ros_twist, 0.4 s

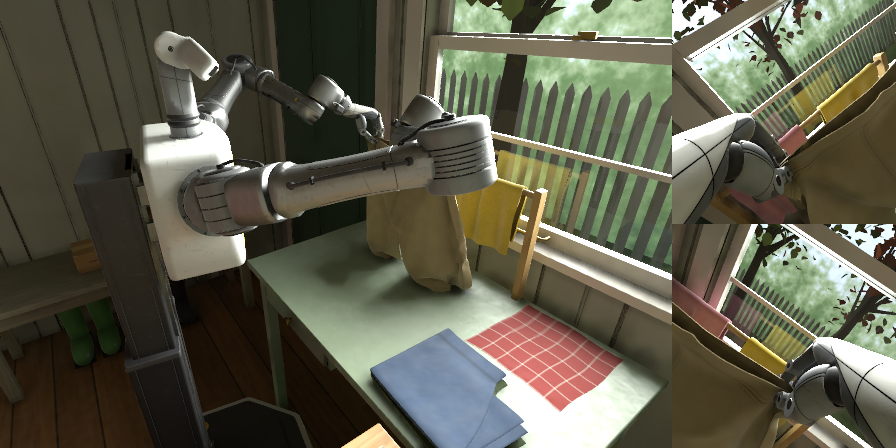R 685 -75 1221, 22 13 -97, 92 29 25, 0, tips 19 53 131, 28 63 137, 6 59 135, -11 52 131. L 631 235 1219, 24 -7 -97, -97 5 -25, 0, tips 20 -55 129, 22 -67 137, 5 -60 134, -11 -57 132. Base. Camera 13 -903 1598, 34 82 -46, 92 -40 -2

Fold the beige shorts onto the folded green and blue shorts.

right_twist: {linear: {x: -0.089, y: -0.013, z: -0.141}, angular: {x: -0.07, y: 0.07, z: -0.01}}
right_gripper: {position: 0.000}
right_thumb: {thumb_x: 0.000, thumb_y: 0.000, thumb_z: 0.000}
right_index: {index_x: 0.000, index_y: 0.000, index_z: 0.000}
right_middle: {middle_x: 0.000, middle_y: 0.000, middle_z: 0.000}
right_ring: {ring_x: 0.000, ring_y: 0.000, ring_z: 0.000}
left_twist: {linear: {x: -0.090, y: -0.014, z: -0.141}, angular: {x: 0.06, y: 0.09, z: -0.07}}
left_gripper: {position: 0.000}
left_thumb: {thumb_x: 0.000, thumb_y: 0.000, thumb_z: 0.000}
left_index: {index_x: 0.000, index_y: 0.000, index_z: 0.000}
left_middle: {middle_x: 0.000, middle_y: 0.000, middle_z: 0.000}
left_ring: {ring_x: 0.000, ring_y: 0.000, ring_z: 0.000}
cmd_vel: {linear: {x: 0.000, y: 0.000}, angular: {z: 0.000}}
